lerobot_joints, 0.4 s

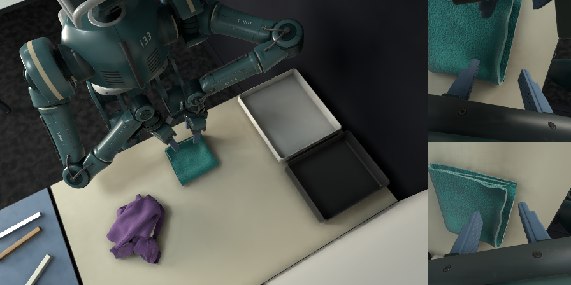R joints 43 15 -69 132 -140 114 160, 289 3 824, 24 16 -96, -90 -35 -28, 52. L joints 99 39 -115 139 72 -63 9, 290 89 825, 9 -18 -98, -99 6 -10, 57. Torso joints 317. Base. Camera 747 -44 1807, -36 17 -92, 47 88 -2
{"right_j1.pos": 43.2, "right_j2.pos": 14.9, "right_j3.pos": -69.1, "right_j4.pos": 132.4, "right_j5.pos": -140.3, "right_j6.pos": 113.6, "right_j7.pos": 159.6, "right_grip.pos": 48, "left_j1.pos": 99.3, "left_j2.pos": 38.8, "left_j3.pos": -115.0, "left_j4.pos": 139.0, "left_j5.pos": 72.3, "left_j6.pos": -63.1, "left_j7.pos": 9.3, "left_grip.pos": 52, "t1.pos": 316.9, "forward.pos": 0.0, "left.pos": 0.0, "turn_left.pos": 0.0}

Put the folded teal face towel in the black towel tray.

{"right_j1.pos": 53.4, "right_j2.pos": 21.6, "right_j3.pos": -70.6, "right_j4.pos": 132.1, "right_j5.pos": -126.1, "right_j6.pos": 106.3, "right_j7.pos": 150.8, "right_grip.pos": 48, "left_j1.pos": 101.3, "left_j2.pos": 40.6, "left_j3.pos": -113.7, "left_j4.pos": 137.4, "left_j5.pos": 79.0, "left_j6.pos": -62.9, "left_j7.pos": 3.9, "left_grip.pos": 57, "t1.pos": 317.1, "forward.pos": -0.1, "left.pos": 0.0, "turn_left.pos": 0.0}
